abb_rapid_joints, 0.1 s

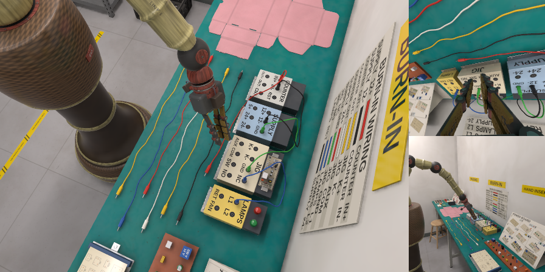R joints 14 28 64 54 -66 22 77, 691 -264 122, 29 -43 -86, 56 80 -21, 19. Torso joints 400. Base. Camera 711 -588 895, -8 38 -92, 99 11 -5
MoveAbsJ [14.2,27.7,64.0,54.1,-65.5,22.2,77.0], vmax, fine, tool0;
g_MoveTo 19.0;
Set_torso [399.8];
Set_base [0.0,0.0,0.0];

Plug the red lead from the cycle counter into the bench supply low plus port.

MoveAbsJ [18.4,34.7,52.0,58.4,-41.4,22.8,73.3], vmax, fine, tool0;
Set_base [0.0,-0.1,0.0];
